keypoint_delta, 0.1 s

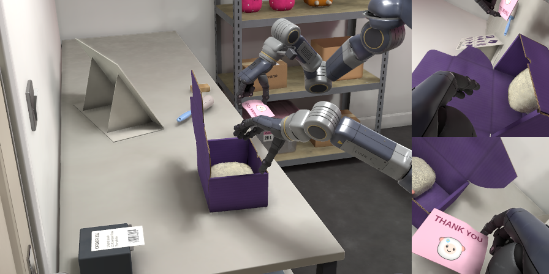R 123 627 1621, 0 100 0, -96 0 -30, 41, tips 15 9 124, 15 86 125, 6 44 73, -10 41 65, -21 39 59. L 100 621 1268, -56 82 13, 31 36 -88, 96, tips 15 12 123, 21 -106 124, 4 -107 125, -13 -108 121, -28 -104 102. Base. Camera 792, -1 41 91, 100 3 0

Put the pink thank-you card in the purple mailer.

R500500500495501499504501502t500502500i500499500m500500500r500500500l500500500 L519500458490501521482474504t500500500i500500500m500500500r500500500l500500500 B500500500
